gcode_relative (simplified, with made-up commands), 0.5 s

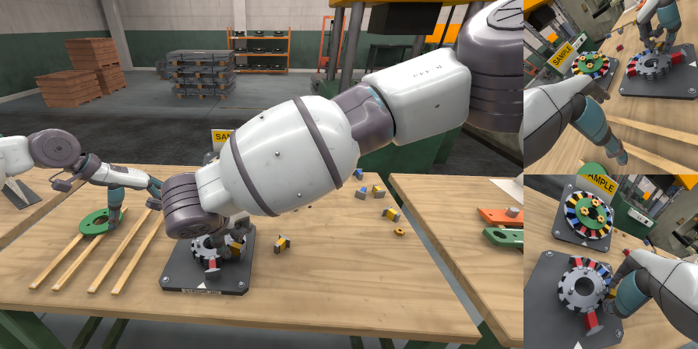R 642 105 60, 3 0 -100, 90 -44 3, 14, tips 21 34 153, 23 82 155, 9 54 92. L 720 370 77, 1 -1 -100, -64 76 -1, 119, tips 21 14 152, 30 -128 154, 5 -130 154. Base. Head 4 32. Camera 237 6 520, 85 6 -53, 7 -100 0

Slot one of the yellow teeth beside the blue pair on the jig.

T1 G91 G1 X-10.1 Y7.6 Z33.6 A0.8 B2.0 C0.0 S14.6
T1 M100 (index) 1.1 -4.4 0.4
